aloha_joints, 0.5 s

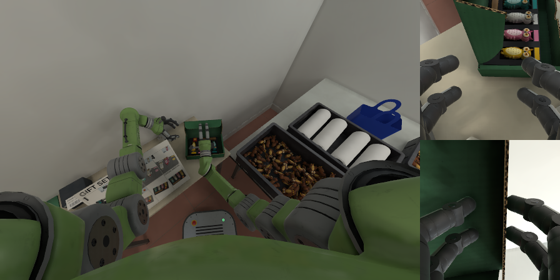R joints -33 5 1 63 -118 -55 150, 608 -11 983, 98 0 21, -21 0 98, 29, tips 18 -21 147, 18 23 147, -18 24 147, -18 -21 146. L joints 15 20 41 25 81 -111 18, 611 162 957, 11 -70 -71, -99 -3 -12, 62, tips 18 39 147, 18 -39 147, -18 -39 147, -18 39 147. Torso joints 821. Base. Head -5 58. Camera 101 -5 1653, 53 -5 -85, -9 -100 0
[0.270, 0.342, 0.709, 0.441, 1.410, -1.945, 0.320, 0.49, 0.018, 0.039, 0.147, 0.018, -0.039, 0.147, -0.018, -0.039, 0.147, -0.018, 0.039, 0.147, -0.584, 0.079, 0.021, 1.102, -2.055, -0.953, 2.613, 0.23, 0.018, -0.021, 0.147, 0.018, 0.023, 0.147, -0.018, 0.024, 0.147, -0.018, -0.021, 0.146, 0.821, 0.000, 0.000, 0.000, -0.087, 1.013]

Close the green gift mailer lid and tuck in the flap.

[0.269, 0.336, 0.715, 0.444, 1.410, -1.947, 0.322, 0.50, 0.018, 0.039, 0.147, 0.018, -0.039, 0.146, -0.018, -0.039, 0.146, -0.018, 0.038, 0.147, -0.620, -0.105, 0.166, 1.311, -1.714, -0.784, 2.170, 0.18, 0.018, -0.021, 0.146, 0.018, 0.018, 0.145, -0.018, 0.018, 0.145, -0.018, -0.021, 0.146, 0.820, 0.000, 0.000, 0.000, -0.088, 1.013]
